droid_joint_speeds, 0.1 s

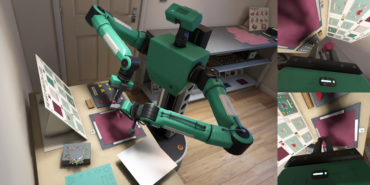R joints 122 16 -108 108 -84 77 -155, 541 -3 996, 35 -7 -93, -84 42 -34, 15. L joints 86 50 -84 110 120 -38 84, 574 53 991, 13 -87 -48, 56 -33 76, 38. Torso joints 526. Base. Camera 1056 575 1666, -61 -50 -62, -71 69 14

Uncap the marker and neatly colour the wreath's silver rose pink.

[0.00, 0.00, 0.00, 0.00, 0.00, 0.00, 0.00, 1.00, -0.01, -0.01, 0.01, -0.01, 0.01, 0.00, -0.01, 1.00, 0.000, 0.000, 0.000, 0.00]
